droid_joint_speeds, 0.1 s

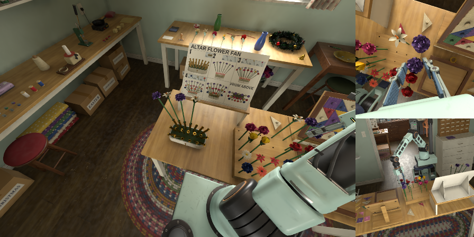R joints 37 40 -12 83 20 60 -90, 465 -362 256, 11 14 -98, 55 -83 -5, 51. Torso joints 443. Base. Camera -12 158 788, 54 18 -82, 32 -95 0

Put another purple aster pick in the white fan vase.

[0.00, -0.04, -0.01, -0.02, -0.02, 0.06, 0.02, 0.70, 0.000, 0.000, 0.000, 0.00]
